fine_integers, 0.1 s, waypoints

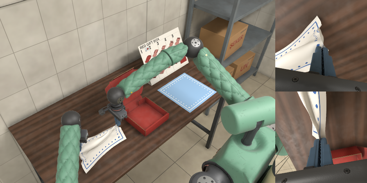R 644 230 151, 0 0 -100, 100 -3 0, 2. L 660 477 151, 0 0 -100, 73 68 0, 2. Base. Camera -81 777 1214, 53 -51 -68, -70 -72 0
64393,23027,15150,-22569,-21814,-39,210,65977,47668,15133,-12479,-28800,-23,181,0,0,0

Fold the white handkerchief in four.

64382,23043,15236,-22578,-21796,17,548,65978,47651,15088,-12567,-28724,-55,161,-1,5,7
